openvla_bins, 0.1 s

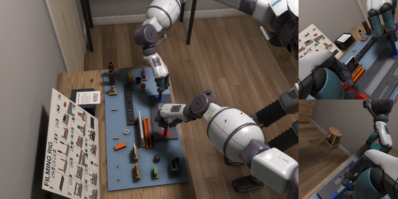R 53 -66 1380, 3 66 75, 39 68 -62, 8, tips 20 46 151, 35 75 154, 8 74 154. L 83 107 1247, -9 59 80, 95 29 -11, 6, tips 24 -46 152, 34 -76 154, 8 -70 151. Base. Camera 1167, 1 -61 -79

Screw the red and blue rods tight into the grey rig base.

128 128 128 128 128 128 69 128 128 128 127 130 128 128 129 129 128 127 128 128 128 128 65 128 128 128 128 126 129 128 124 128 128 128 128
